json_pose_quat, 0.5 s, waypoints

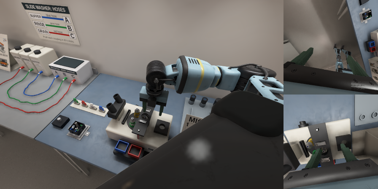R 397 -288 180, 0 0 -100, -75 -66 0, 64. L 349 327 405, 0 -1 -100, 0 -100 1, 110. Base. Head -32 44. Camera 101 -43 653, 61 -38 -69, -53 -85 0
{"right": {"position": [0.397, -0.288, 0.180], "rotation": [0.001, 0.910, -0.415, -0.001], "gripper": 0.064}, "left": {"position": [0.349, 0.327, 0.405], "rotation": [0.003, 1.000, -0.002, 0.000], "gripper": 0.110}, "base": [0.000, 0.000, 0.000], "head": [-0.559, 0.768]}

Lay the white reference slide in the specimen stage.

{"right": {"position": [0.335, -0.437, 0.177], "rotation": [0.000, 0.989, -0.149, 0.000], "gripper": 0.042}, "left": {"position": [0.348, 0.326, 0.406]}, "head": [-0.561, 0.770]}
